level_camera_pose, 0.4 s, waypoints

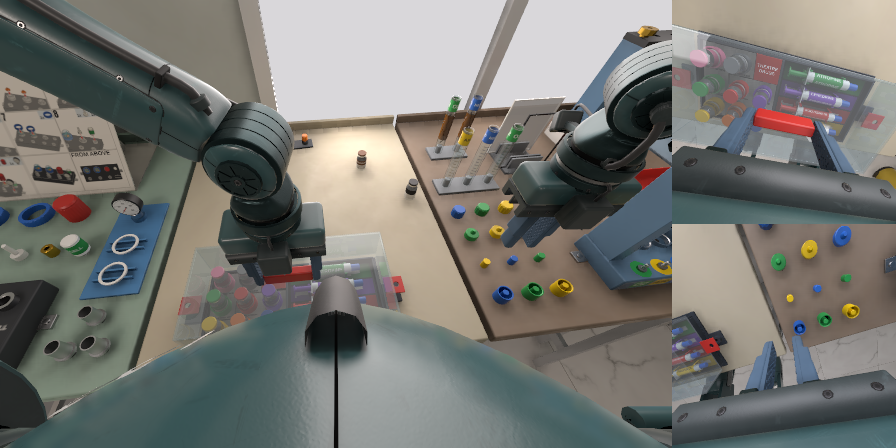R 264 317 224, 0 100 0, 100 0 1, 22. L -69 348 184, 0 100 0, 99 0 11, 69. Base. Head 0 52. Camera 1313, 0 79 62, 100 0 0
R566579306500600500600500501022 L483587296500600500599500511069 B500500500 E500500

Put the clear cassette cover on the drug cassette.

L483589296500600500599500511059 E500499
